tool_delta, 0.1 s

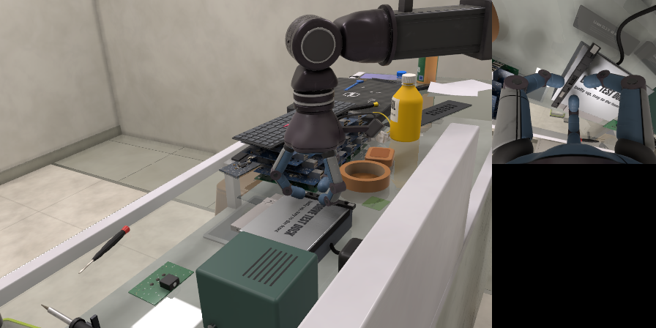R 87 348 640, 1 100 0, -59 0 -80, 32, tips 0 -24 133, 21 12 132, -21 12 132. Camera 400, -3 40 92, 100 7 0

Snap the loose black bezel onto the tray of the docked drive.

R500500488500500500501t500500500i500500500m500500500
